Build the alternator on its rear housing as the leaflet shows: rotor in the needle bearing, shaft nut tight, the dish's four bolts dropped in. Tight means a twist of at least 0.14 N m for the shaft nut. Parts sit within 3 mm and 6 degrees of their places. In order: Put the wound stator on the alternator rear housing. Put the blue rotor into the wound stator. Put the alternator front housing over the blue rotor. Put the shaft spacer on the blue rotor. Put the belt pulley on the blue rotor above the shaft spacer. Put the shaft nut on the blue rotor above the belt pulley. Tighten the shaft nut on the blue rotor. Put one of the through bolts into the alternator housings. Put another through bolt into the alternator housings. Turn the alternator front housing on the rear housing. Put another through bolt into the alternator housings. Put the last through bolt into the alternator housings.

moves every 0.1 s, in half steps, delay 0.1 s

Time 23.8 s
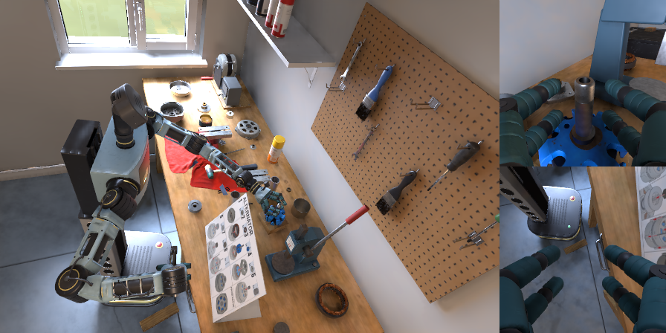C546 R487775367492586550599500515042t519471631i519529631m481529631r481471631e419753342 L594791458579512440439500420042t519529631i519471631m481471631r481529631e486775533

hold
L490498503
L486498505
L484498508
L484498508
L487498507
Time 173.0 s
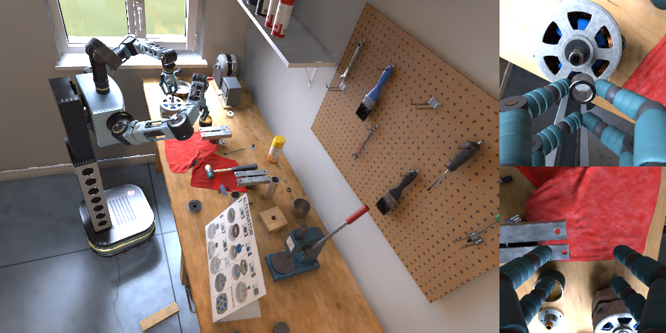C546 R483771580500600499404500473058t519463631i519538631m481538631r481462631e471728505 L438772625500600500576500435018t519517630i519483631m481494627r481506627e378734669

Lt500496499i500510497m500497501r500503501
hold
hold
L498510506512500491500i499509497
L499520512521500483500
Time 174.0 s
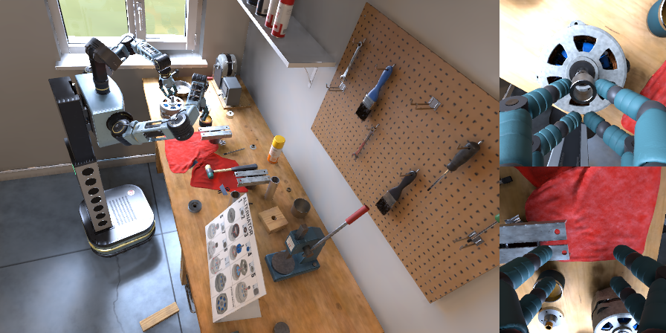C546 R483771579500600499404500473058t519463631i519538631m481538631r481462631e471728505 L439777629514598517577500436020t519518631i519482631m481491628r481509628e376734671

L499512502
L499508502
L500504503
L502500504
L502498504
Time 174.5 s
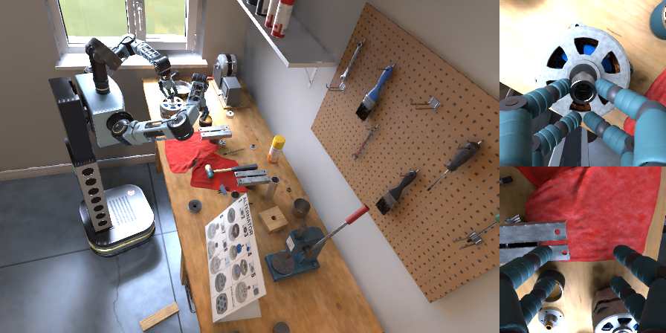C546 R483771580500600499404500473058t519463631i519538631m481538631r481462631e471728505 L439779629514597518577501436020t519518631i519482631m481491628r481509628e376735671

L502498504494500505500
L502498504487500510500
L502496504483500515500
L500498503482500514500
L499498502482500514500i499509497
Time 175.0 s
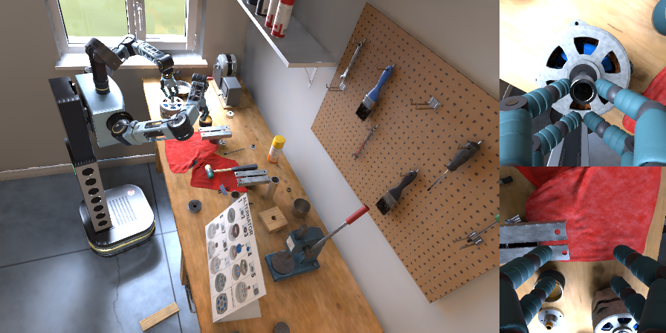C546 R483771580500600499404500473058t519463631i519538631m481538631r481462631e471728505 L440779630508599511577501436020t519518631i519483631m481491628r481509628e376736671

L497500500483500512500i499509497
L498500499490500510500i499509497
L497502498i499509497
L497502498498500503500i499509497
Li499509497
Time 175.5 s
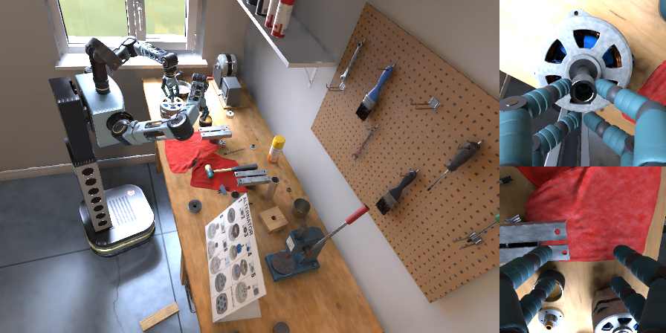C546 R483771580500600499404500473058t519463631i519538631m481538631r481462631e471728505 L440779630501600503577501436020t519518631i519483631m481491628r481509628e377738671

Li499509497
Li498509497
Li498509497
Li498509497
Li498509497
Li498509497
Li498509497
L498498499i498509497
Li498509497
Li498509497
Li498509497
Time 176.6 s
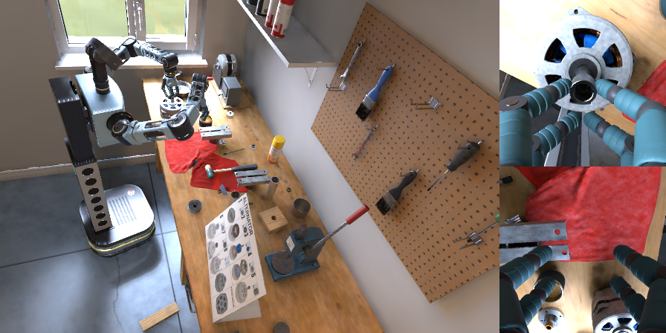C546 R483771580500600499404500473058t519463631i519538631m481538631r481462631e471728505 L439780630501600502577501436020t519518631i519483631m481491628r481509628e377738671

Li498509497
Li498509497
L497506498i498509497
L497520498i498509497
L497534498i498509497
L497542500i498509497
L497540500i498509497
L498534499i498509497
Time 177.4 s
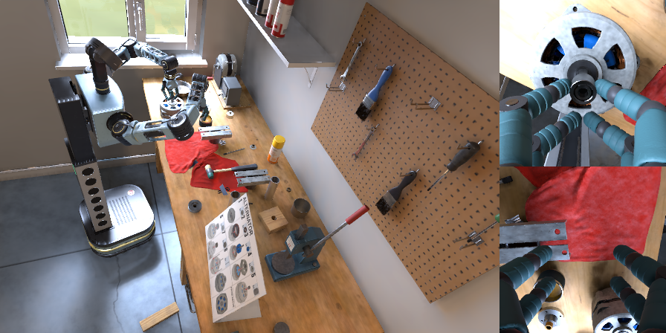C546 R483771580500600499404500473058t519463631i519538631m481538631r481462631e471728505 L439784630501600502577501436020t519518631i519482631m481491628r481509628e377740672

L497524498i498509497
L498520499i498509497
L498514499i498509497
Li498509497
Li498509497
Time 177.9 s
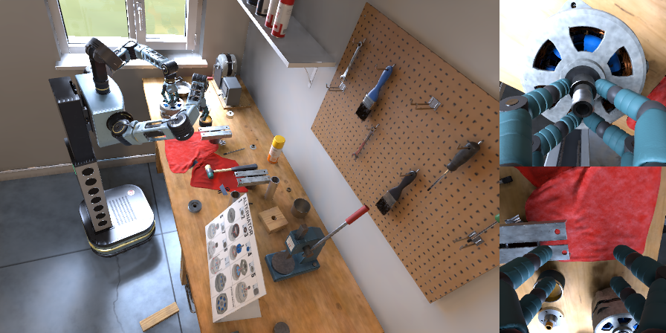C546 R483771580500600499404500473058t519463631i519538631m481538631r481462631e471728505 L440790630501600502577501436020t519518631i519482631m481491628r481509628e377743673

Li498509497
Li498509497
Li498509497
R499500492t500494500i500505500m500505500r500495500 Lt500496499i498507498
R500510457500508500500 Lt500499500i499502499
R505520415500514500500i500505500m500505500r500495500 L497500498t500501500i500499500m500499500r500501500
R507528384500520500500 L497500498t500503500i500497500m500497500r500503500
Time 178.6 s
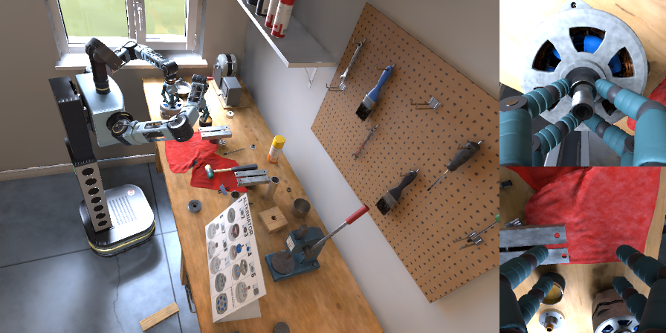C546 R483772576500600499403500475067t519458631i519541631m481541631r481459631e471728503 L439790630501600502577501436021t519519631i519482631m481491628r481509628e377743673

R508532369500522500500 L497494498t500505500i500495500m500494501r500506501
R507534366500522500500 L498468499t500508500i500492500m500488502r500513502e498480496
R507534366499522502500 L497436500t500505500m500487503r500513503
R507534366499522502500 L497410500i500496500m500489502r500511502
R507532366497522500500 L498404499i500499500
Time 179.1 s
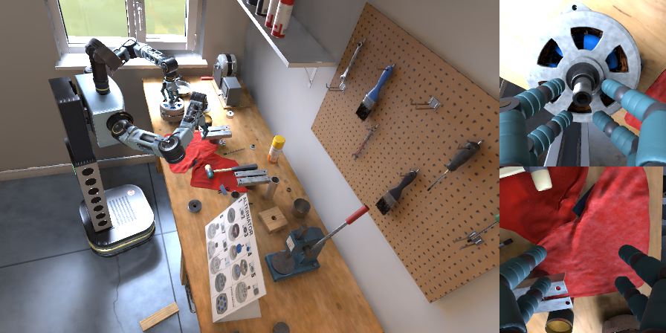C546 R485779550500600501401501489069t519457631i519543631m481543631r481457631e466738480 L439784630501600502577501436036t519526631i519474631m481480630r481520630e377740672

R506532365497524500500 L498428499m500496501r500504501
R507532366497524500500
R507534366497524500500
R506534368497522500500 Lm500499500
R506534368497522500500e421570449
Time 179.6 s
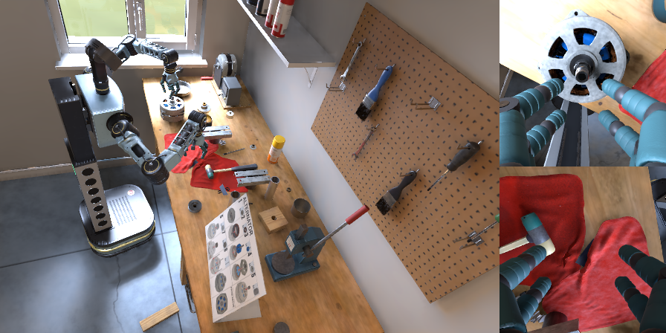C546 R487786523500600501400500506069t519457631i519543631m481543631r481457631e452752461 L440773629501600502577501436036t519526631i519474631m481475631r481525631e377735670

R506534368497522500500e422564457
R506534368499522502500e418550462
R506534368499522502500e419524465
R506532365497524500500e419500468
R507532364496524499500e419486470
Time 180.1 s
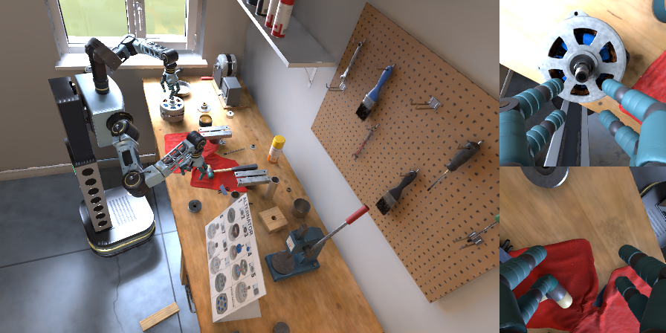C546 R489793496499600501402499521069t519457631i519543631m481543631r481457631e435764451 L440773629501600502577501436036t519526631i519474631m481474631r481525631e377735670

R507530364497524498500e429472478
R508530365497522498500e433468481
R508530365497522498500e449478488
R508528372498522499500
R504520407498516499500
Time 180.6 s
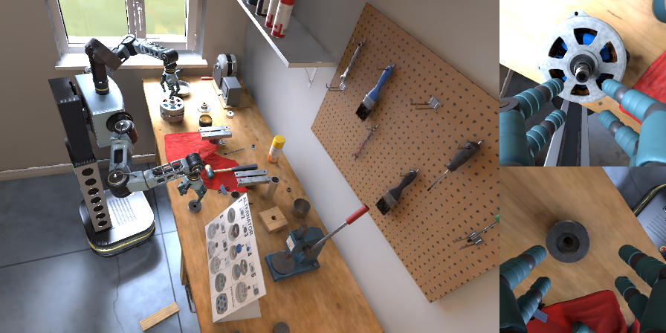C546 R491800469500600501407500537069t519457631i519543631m481543631r481457631e420760446 L439773629501600502577501436036t519526631i519474631m481474631r481525631e377735670

R500512447
hold
hold
hold
hold
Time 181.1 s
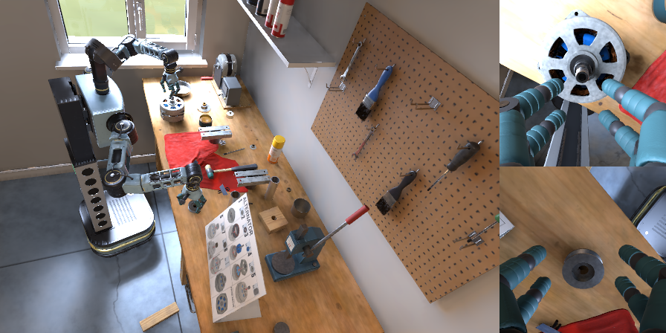C546 R492802459500600500409500542069t519457631i519543631m481543631r481457631e417760446 L440773630501600502577501436036t519526631i519474631m481474631r481525631e377735670

R507512521
R515528542
R521544554
R519552550499500502500
R511554534
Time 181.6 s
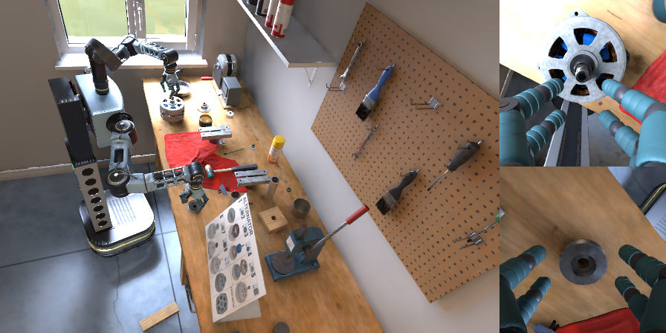C546 R495807465500600500409500542069t519457631i519543631m481543631r481457631e420760446 L440773629501600502577501436036t519526631i519474631m481474631r481525631e377735670

R505552516
R501544506
R497532500
R497518500
hold
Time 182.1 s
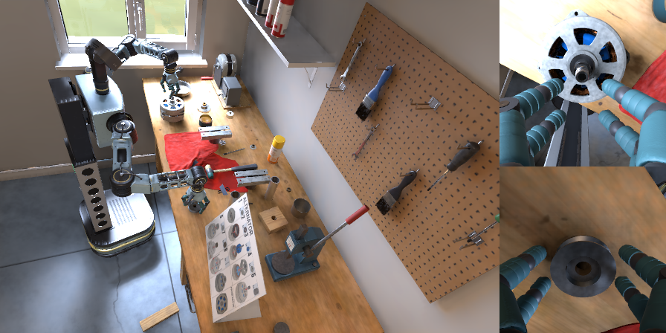C546 R496817468499600500409499542069t519457631i519543631m481543631r481457631e423759446 L440773629501600502577501436036t519526631i519474631m481474631r481525631e377735670

hold
hold
Rt500507500i500493500m500494500r500506500
Rt500513500i500487500m500488500r500512500
Rm500488500r500512500
Rt500503500i500495500m500495500r500505500
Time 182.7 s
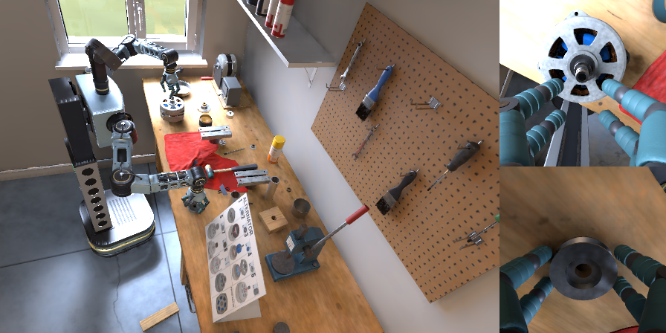C546 R496818468500600500409500542054t519465631i519536631m481536631r481464631e423759446 L440773629501600502577501436036t519526631i519474631m481474631r481525631e377735670

Rt500510498i500483497m500483497r500517497
Rt500519495i500468491m500469491r500531491
Rt500525492i500461485m500462485r500539485
Rt500523493i500463486m500464487r500538486
Rt499521494i500466488m500466488r500535488
Rt499519495i500468489m500468489r500533489
Rt499518496i500469490m500470490r500531490
Ri500470491m500471491
Rt500517496r500530491
Ri500471491m500472491
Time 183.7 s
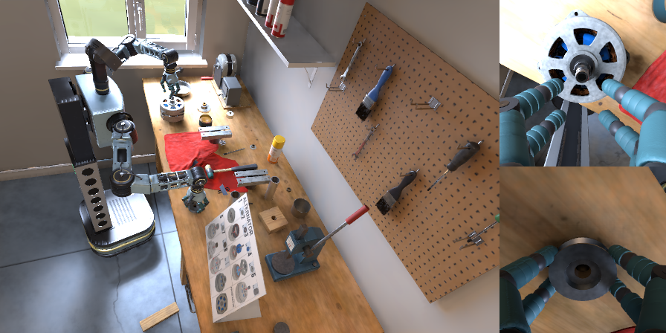C546 R496818468499600500409500542047t519469630i519532631m481532631r481467631e423759446 L440773629501600502577501436036t519526631i519474631m481474631r481525631e377735670

Rr500529491
R496498502
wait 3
R499484502e502510501 L478466518500494500500
R499470502e500506500 L457436535500486500500e453462509
R497454500e500504500 L433434557500476500500e427462519
R495444504 L416458569500472500500
R493430519498496499500 L415508571500472500500
